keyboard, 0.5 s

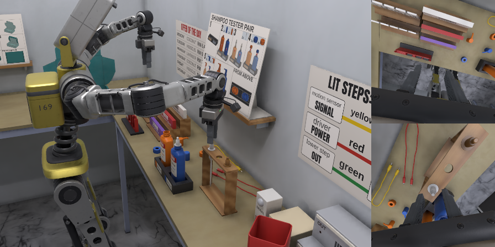R 92 570 1148, 0 100 0, -34 0 -94, 37. L -182 441 1668, 0 100 0, 41 0 -91, 48. Base. Camera 793, 0 41 91, 100 0 0

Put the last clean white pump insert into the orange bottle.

R> a1 f26 w1 x37
